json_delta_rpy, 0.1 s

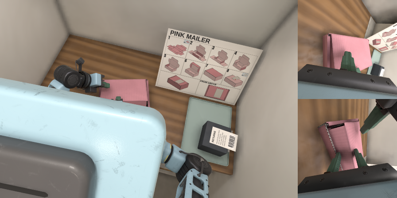R 485 -56 100, 75 7 -66, 65 7 75, 42. L 562 5 122, 32 -54 -78, -7 -84 54, 0. Base. Camera 117 -156 915, 44 -4 -90, 5 -100 6

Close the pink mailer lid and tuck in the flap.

{"right": {"position": {"x": -5.1, "y": -0.4, "z": 5.4}}, "left": {"position": {"x": -1.8, "y": -0.6, "z": -4.5}, "rotation": {"roll": 0.2, "pitch": 0.0, "yaw": 0.0}}}
